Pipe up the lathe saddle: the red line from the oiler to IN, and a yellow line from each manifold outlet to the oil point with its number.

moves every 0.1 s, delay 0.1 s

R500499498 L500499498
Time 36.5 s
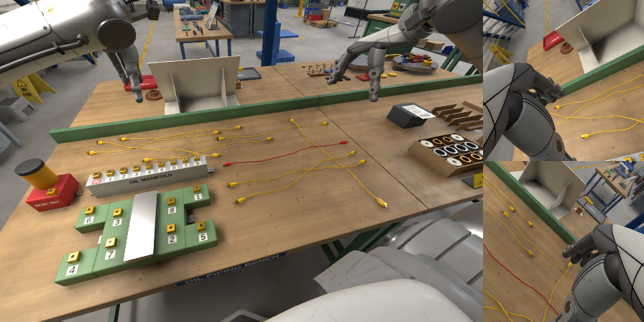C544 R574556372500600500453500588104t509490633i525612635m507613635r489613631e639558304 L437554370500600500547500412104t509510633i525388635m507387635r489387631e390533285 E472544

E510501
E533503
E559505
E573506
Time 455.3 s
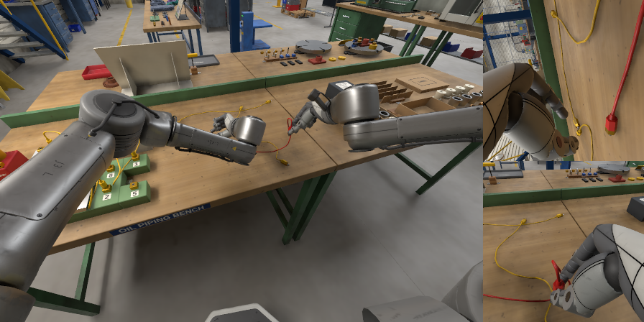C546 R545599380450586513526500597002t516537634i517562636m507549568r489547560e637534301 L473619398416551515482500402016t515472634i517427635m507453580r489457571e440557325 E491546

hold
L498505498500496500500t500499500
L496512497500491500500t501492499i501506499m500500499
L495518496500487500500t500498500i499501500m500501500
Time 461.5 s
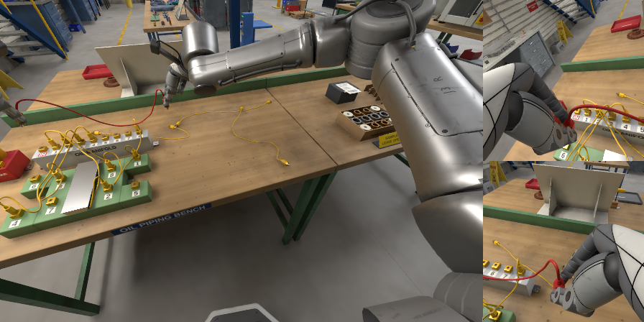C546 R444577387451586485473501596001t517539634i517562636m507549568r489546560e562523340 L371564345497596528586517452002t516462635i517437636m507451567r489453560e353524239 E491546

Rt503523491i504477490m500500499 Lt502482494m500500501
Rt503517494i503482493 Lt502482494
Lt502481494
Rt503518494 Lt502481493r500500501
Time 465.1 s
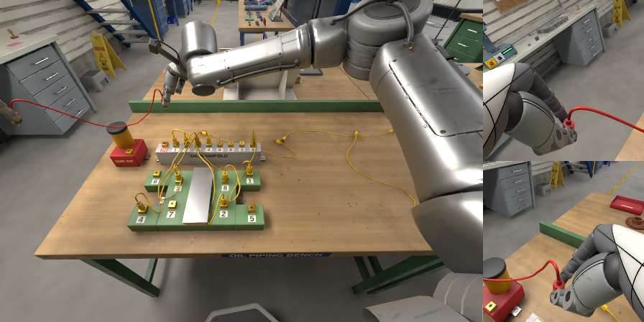C546 R444577386450586485472500596002t516538634i517562636m507549567r489547560e561524340 L370564344497596529587517453002t516462635i517437636m507451568r489453560e354523237 E491546

Lt502481494
Lt502481493
Lt502481493
Lt502481493
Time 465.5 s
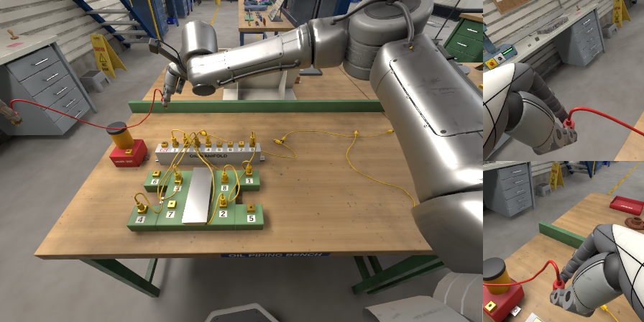C546 R443577387450586486472500596002t516538634i517562636m507549567r489547560e561524340 L370563344497596529587517453002t516462635i517437636m507451568r489453560e353523237 E491546

Lt502481493
Lt502481493
Lt502481493
Lt502481494
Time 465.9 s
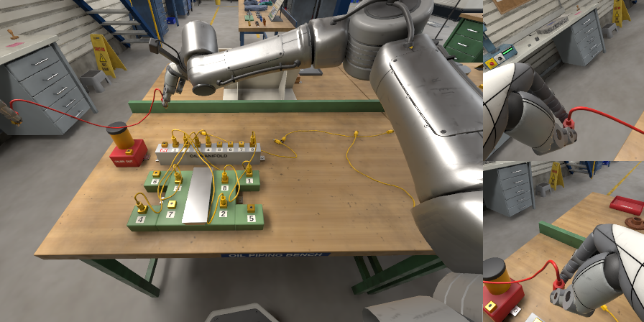C546 R444577387450586486472500596002t516538634i517562636m507549567r489547560e561524340 L370563344497596529587517453002t516462635i517437636m507451568r489453560e353523237 E491546

Lt502481494
R501501499500499500500 Lt502481493
R501505499500497500500 L500499498502498498500t502481493
R500511499500495500500 L499499498504497496500t502481493
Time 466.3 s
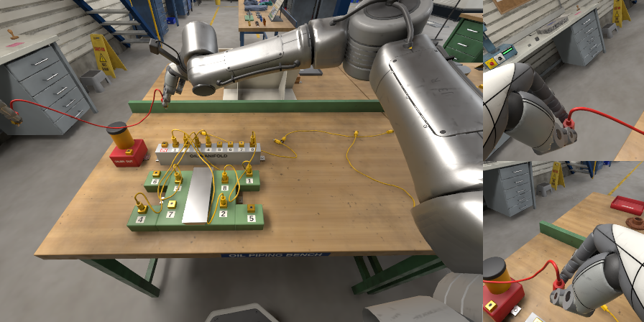C546 R443577387451586485471500596002t516538634i517562636m507549567r489547560e561524340 L370563344497596529587517453002t516462635i517437636m507451568r489453560e353523237 E491546

R499518499500492500500 L499499498505495494500t502481493
R497525499500489500500 L497499497507493491500t502481493
R496532500500486501500e491518504 L496499496509492489500t502481494
R496532500501485501500 L496499496509492489500t502481494
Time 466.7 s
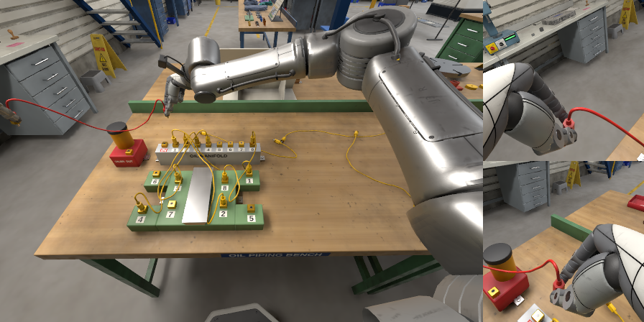C546 R442587386453586478458501591002t516538634i517562636m507549567r489547560e560529341 L369563344505592538592511462002t516462635i517437636m507451568r489453560e353523234 E491546

R497529499501486500500t504523491i504479491m500500501r500499501 L497499496508492490500t502481493
R498522499500489500500t505526489i505475489 L498499497506494492500t502481493
R499515499500493500500t505530487i505472487 L499499498504496495500t502481493
R500508499501496500500t505533485i506469485 L500499499503497497500t502481493
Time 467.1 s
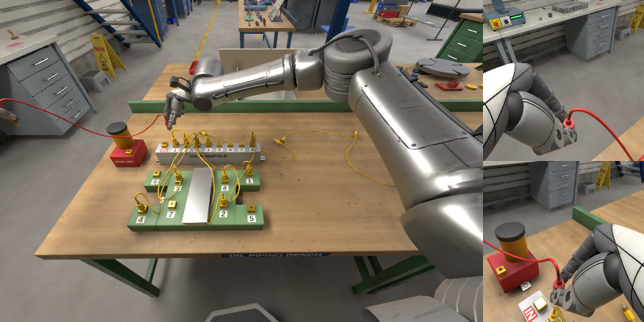C546 R441599386458586470442500581001t516538634i517562636m507549567r489546560e556536343 L367564344513587548596501473002t516462635i517437636m507451568r489453560e353523229 E491546

R501503498t505532486 Lt502481493
Rt504524491i504477490m500500499r500501499 Lt502481494
Rt504518494i503483494 Lt502481494
Rt502518494i504481493 Lt502481494
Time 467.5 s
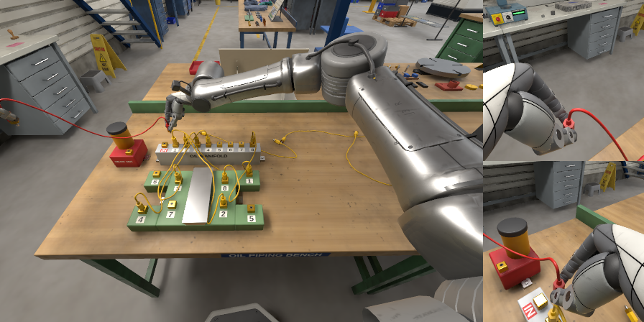C546 R440601386459586469440500580001t516538634i517562636m507549567r489547560e556538343 L367564344513586550597500475002t516462635i517438636m507451568r489453560e353523228 E491546

R501499499t502518494m499500500 Lt502481493
Rt502518494 Lt502481493
Rt502519493m500500501 Lt502481493
Rt502519493 Lt502481493
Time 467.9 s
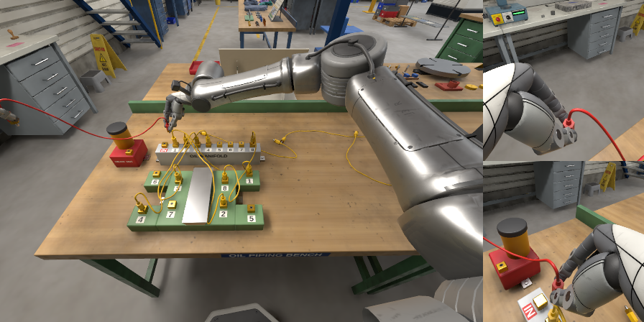C546 R440601386459586469440500580002t516538634i521562636m507549567r489547560e555538343 L367564344513586550597500475002t516462635i517437636m507451568r489453560e353523228 E491546

R499501497t502519493 Lt502481493
R493506493500500499500t502519493i500481492 Lt502481493
R488511490499500497500t502519493 Lt502481494
R486512488500500497500t502519494e480504499 Lt502481494
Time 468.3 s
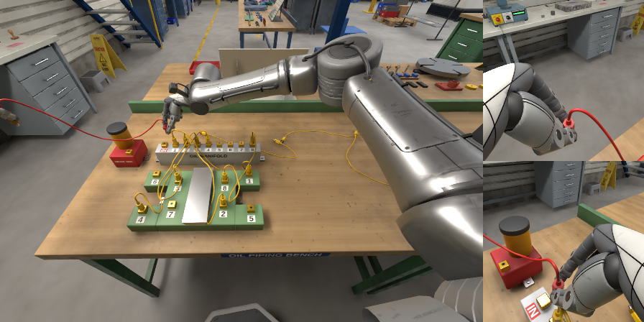C546 R438603385460586469440501580002t516538634i519562636m507549568r489547560e554539343 L367564344513586550597500475002t516462635i517437636m507451568r489453560e353523228 E491546

R489511489500500498500t502519494e483503499 Lt502481493
R495509493t502519494 Lt502481493
R500506498t502519493 Lt502481493
R502505499t502519493 Lt502481493
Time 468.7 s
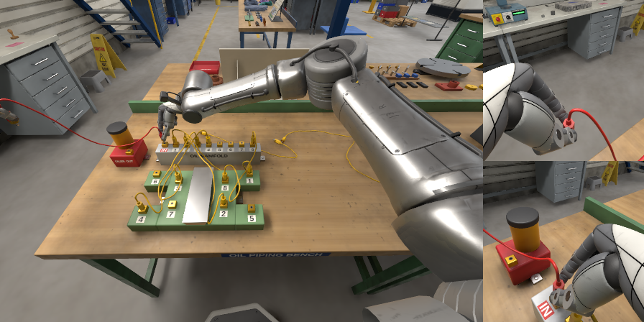C546 R434607382463587468440503580002t516537635i518562636m507549568r489547560e549539343 L367563344513586550597500475002t516462635i517437636m507451568r489453560e353523228 E491546

R502505499t502519493i503481493 Lt502481493
R501504498t502519494 Lt502481494
R501503498t502520493i503480492r500499501 Lt502481494
Rt503524491i504476489 Lt502481494
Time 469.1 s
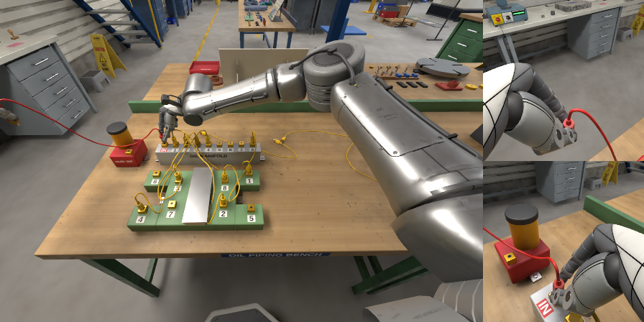C546 R434609382462587469440503580002t516537634i518562636m507549568r489547560e548541343 L367563344513586550597500475002t516462635i517438636m507451568r489453560e353523228 E491546

R501503499t503528489i505472487 Lt502481493
Rt504532486i506469485 Lt502481493
Rt504535484i507466483 Lt502481493
Rt505538481i508463479 Lt502481493
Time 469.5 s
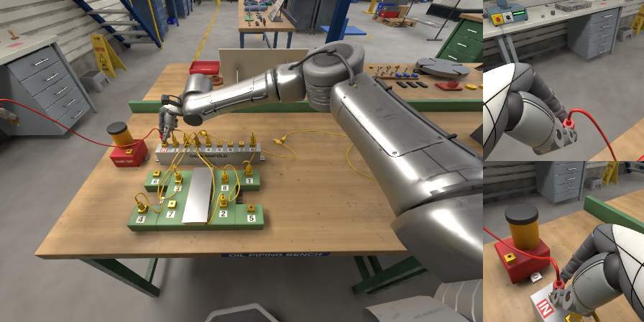C546 R434609382462587469440503580001t516538634i517561636m507549568r489546560e548541343 L367563344513586550597500475002t516462635i517437636m507451568r489453560e353523228 E491546

R501504498t505538481 Lt502481493
R501507498t505537482 Lt502481493
R502509498t505537482 Lt502481494
R502511498t505537482 Lt502481494
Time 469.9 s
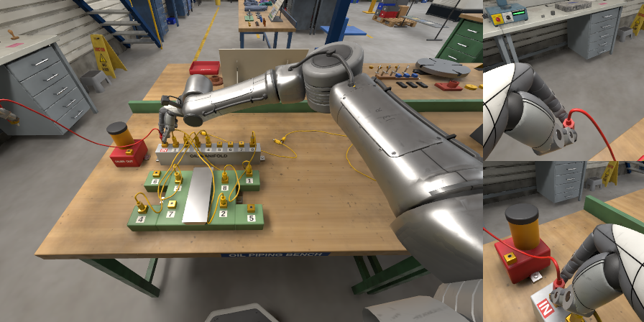C546 R434610382462587469440502580000t517539634i517562636m507549568r489546560e548542343 L367563344513586550597500475002t516462635i517437636m507451568r489453560e353523228 E491546

R502511498t504537482 Lt502481493
R502513498t504537482 Lt502481493
R502514498t505537482 Lt502481493
R502513498t505537482 L501499500t502481493
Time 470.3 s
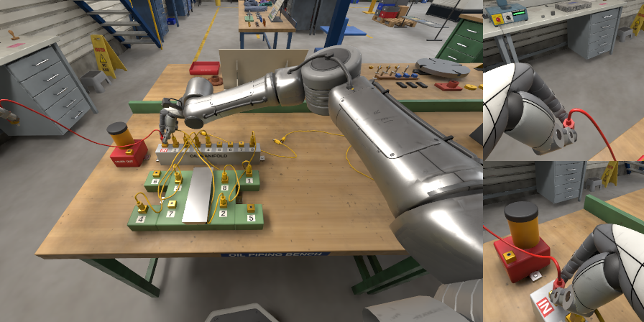C545 R433612383461587469440502580001t517538634i517561636m507549568r489546560e548543344 L367563344513586550597500475002t516462635i517437636m507451568r489453560e353523229 E491546

Rt505538482 Lt502481493
Rt505538482 L501499500t502481494
Rt505537482 Lt502481494
R502509499t505538482 Lt502481494
R502505498t505538482 Lt502481493
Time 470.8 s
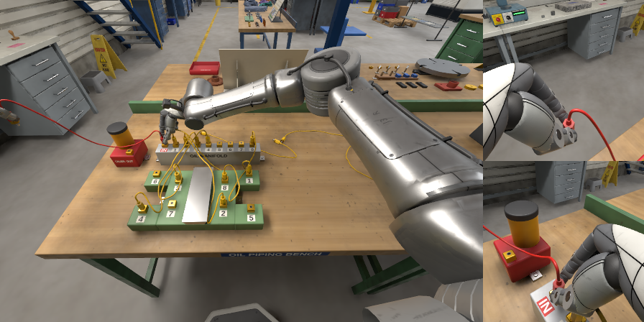C545 R433612383461587469440502580001t516538634i517561636m507549568r489546560e548544344 L367563344513586550597500475002t516462635i517438636m507451568r489453560e353523229 E491546

R503502498t505538482 Lt502481493
R502501499t505537482 Lt502481493
Rt502524491i504477490 Lt502481493
Rt501505499i501496499 Lt502481493
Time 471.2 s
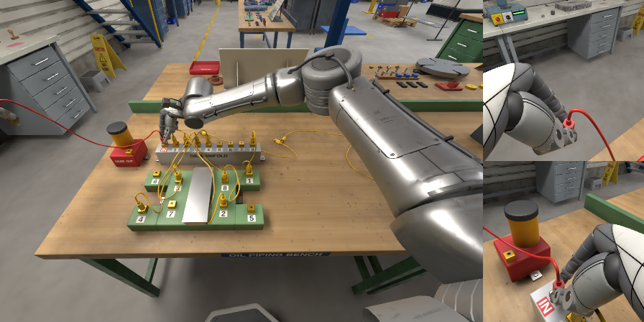C546 R434611382462587469440502580001t516538634i517561636m507549568r489546560e548543343 L367563344513586550597500475002t516462635i517437636m507451568r489453560e353523228 E491546

R503502498t500500499i500501500 Lt502481493
Rt500500499 Lt502481494
Rt500499500i499500500 Lt502481494
Lt502481493
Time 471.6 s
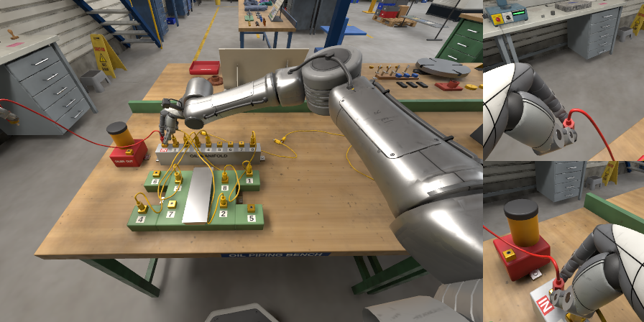C546 R434612382462587469440503580004t516537634i518564636m507549568r489546560e548543343 L367563344513586550597500475002t516462635i517437636m507451568r489453560e353523228 E491546

R502498499t499496500i499502499 Lt502481493
R503495500t499494500i499506499m500500502r500498504 Lt502481493
R506489502i499508498m500498508r500499506 Lt502481493
R509482504i500505500m500499505r500499506e503488499 Lt502481493
